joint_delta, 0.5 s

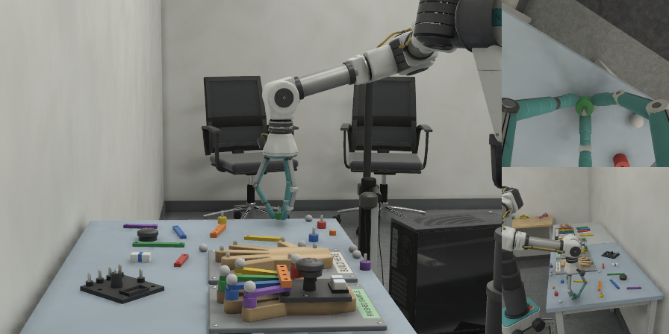R joints 105 135 -118 102 -104 74 6, 102 -630 22, 0 0 -100, -83 56 0, 18, tips 0 -16 199, 13 7 199, -13 7 199. Torso joints 386. Base. Camera 1352 867 458, -60 -78 -16, -79 61 0

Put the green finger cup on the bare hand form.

R498427560587519580640485t500504499i494496498m506496498 B500500500
